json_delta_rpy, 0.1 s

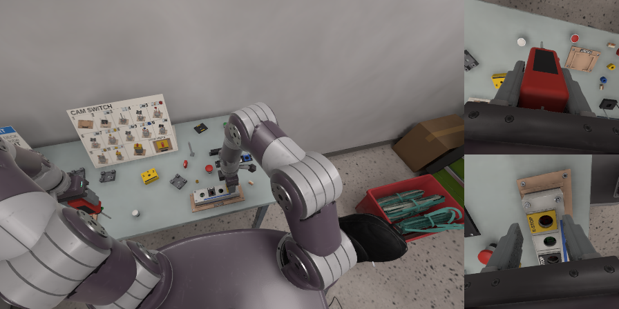R 406 -46 90, 1 0 -100, -99 -12 -1, 56. L 307 428 273, 1 1 -100, -14 99 0, 46. Base. Camera 14 -6 891, 56 -7 -82, -12 -99 0

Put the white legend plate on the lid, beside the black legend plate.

{"right": {"position": {"x": 19.9, "y": -6.6, "z": 2.7}, "grip": 0.62}, "left": {"grip": 0.38}}
